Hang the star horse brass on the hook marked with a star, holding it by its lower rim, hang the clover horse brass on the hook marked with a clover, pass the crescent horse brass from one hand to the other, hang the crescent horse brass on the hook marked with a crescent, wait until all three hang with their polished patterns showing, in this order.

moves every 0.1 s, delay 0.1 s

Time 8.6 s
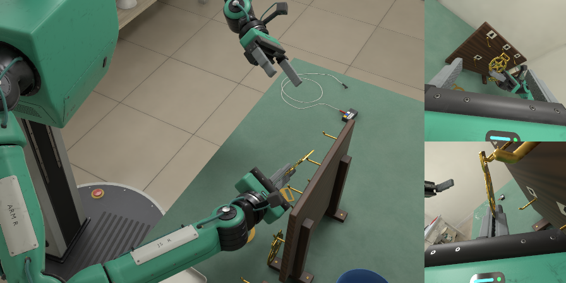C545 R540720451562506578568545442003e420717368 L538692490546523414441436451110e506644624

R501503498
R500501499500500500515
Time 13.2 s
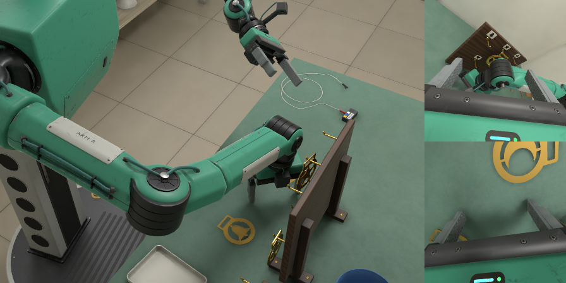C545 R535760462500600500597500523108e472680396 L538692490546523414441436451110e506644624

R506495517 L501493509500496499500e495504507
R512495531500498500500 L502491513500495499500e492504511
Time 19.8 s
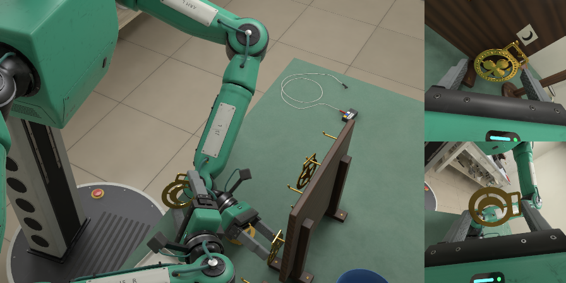C545 R483699417472513595533408522087e404689351 L529746411574521436459439432093e516689523

hold
hold
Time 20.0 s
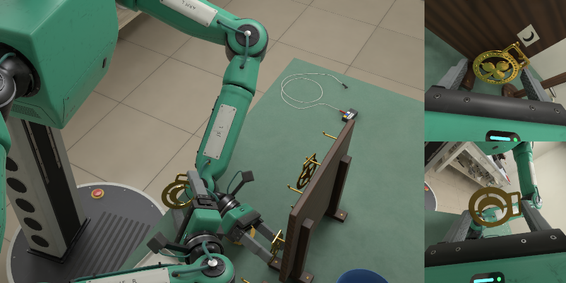C545 R483699417472513595533408522087e404689351 L530747410574521436459439432093e516688523

L500499501500500500470
L500499501
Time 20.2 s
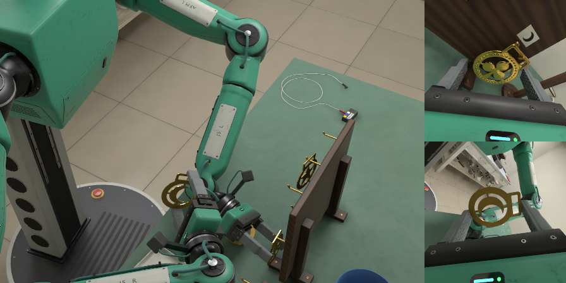C545 R483699417472513595533408522087e404689351 L530747410574521436459439432093e516688523

hold
hold
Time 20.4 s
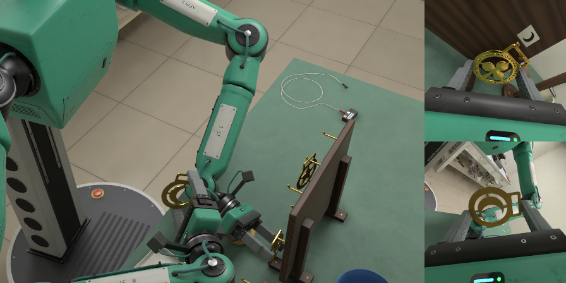C545 R483699417472513595533408522087e404689351 L530747410574521436459439432074e516688523

hold
hold
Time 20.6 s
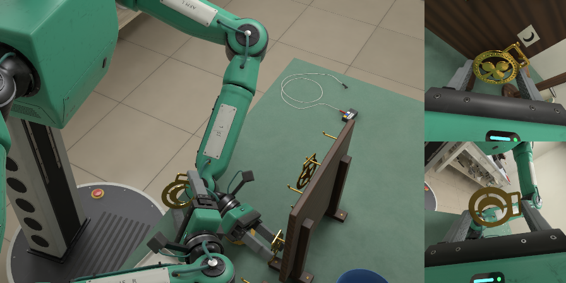C545 R483699417472513595533408522087e404689351 L530747410574521436459439432074e516688523

hold
L498498503503500505500
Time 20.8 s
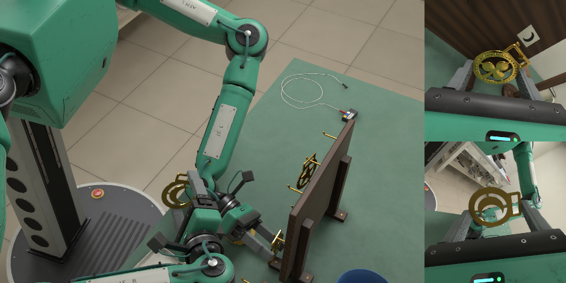C545 R483699417472513595533408522087e404689351 L530747410574521436459439432074e516688523

L495498504506500511500
L493497505509500516500
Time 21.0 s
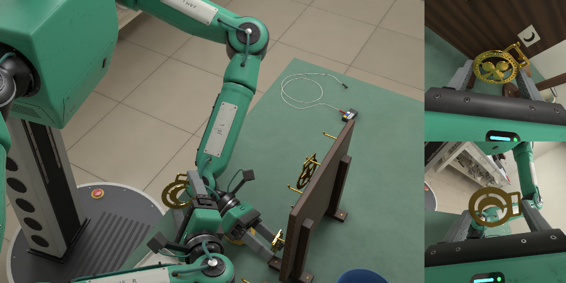C545 R483699417472513595533408522087e404689351 L530747411573527437462439430074e517687523

L491495505511500518500
L490493505509500515500e505478502
